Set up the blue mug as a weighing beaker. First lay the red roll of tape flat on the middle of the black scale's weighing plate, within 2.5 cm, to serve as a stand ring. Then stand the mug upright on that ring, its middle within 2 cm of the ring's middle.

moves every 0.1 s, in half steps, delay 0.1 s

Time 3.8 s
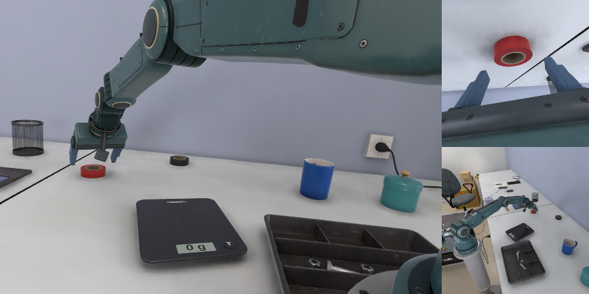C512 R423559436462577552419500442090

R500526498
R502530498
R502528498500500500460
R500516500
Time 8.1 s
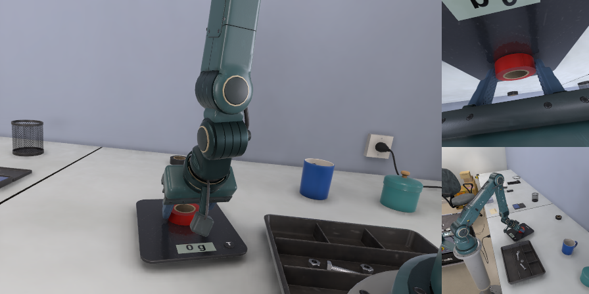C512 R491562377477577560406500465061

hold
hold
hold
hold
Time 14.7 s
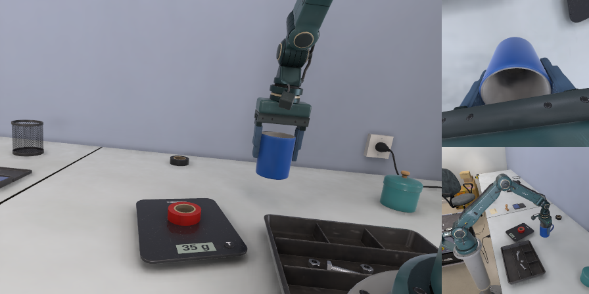C512 R534539409500600509400500493078

R416498436
R416498436
R416498436
R416498436
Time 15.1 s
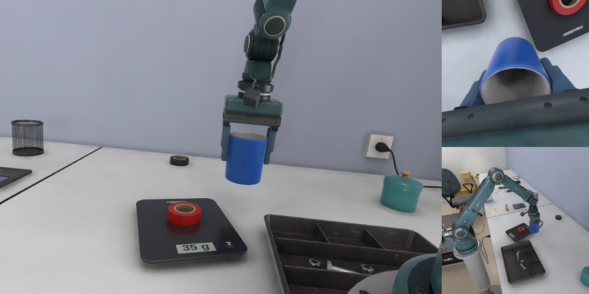C512 R516538396500600509400500493078

R415500434
R420508437500498500500
R429520446
R449528462
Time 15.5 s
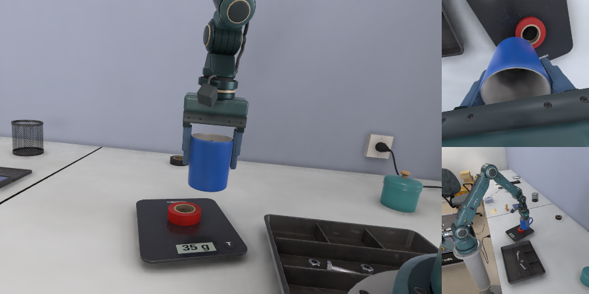C512 R496540380500600509400501493078

R473530479
R491522491
hold
hold
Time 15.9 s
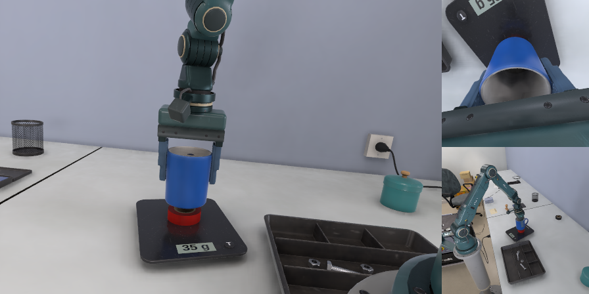C512 R491545376500600509400500493078

hold
hold
R500504502
R500510502
R500514500
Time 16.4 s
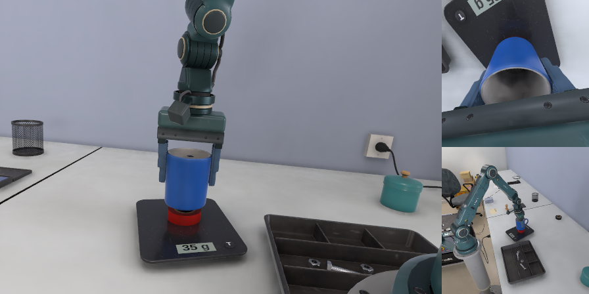C512 R491547377500600509400500493078

R500514500
R500512500
R500506502
hold
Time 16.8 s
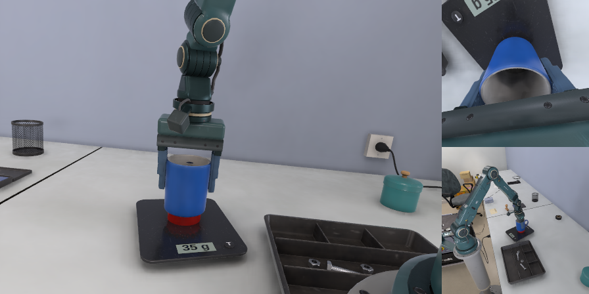C512 R491549377500600509400500493078

R500500500
hold
hold
R500502500500500500532
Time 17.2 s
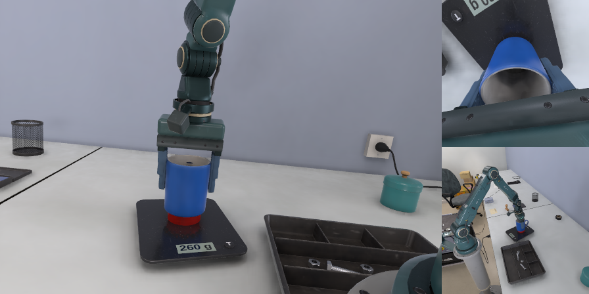C512 R491549377500600509400500493078

hold
hold
hold
hold
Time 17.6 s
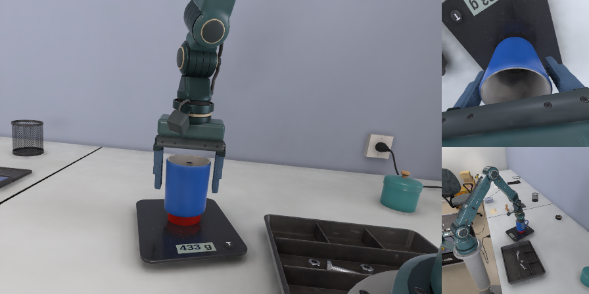C512 R491549377500600509400500493110

hold
R500490498
R500474496
R500448496
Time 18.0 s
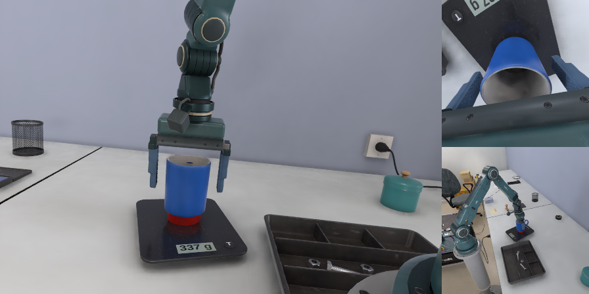C512 R491548377500600509400500493110

R501420494
R501406492
R501406492
R499422494
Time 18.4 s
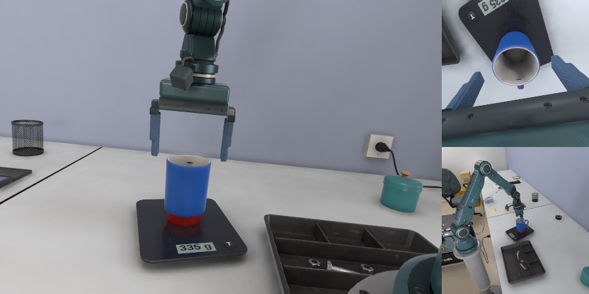C512 R491529375500600509400500493110

R500446496
R502470498
hold
R500498500
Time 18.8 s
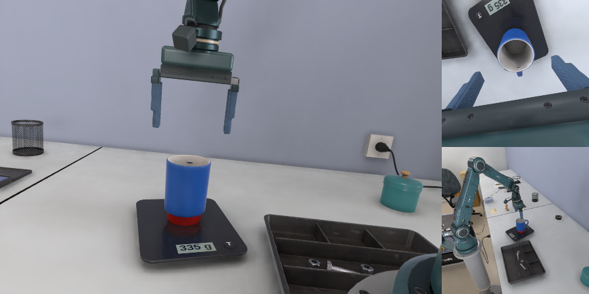C512 R491521374500600509400500493110

hold
hold
hold
hold
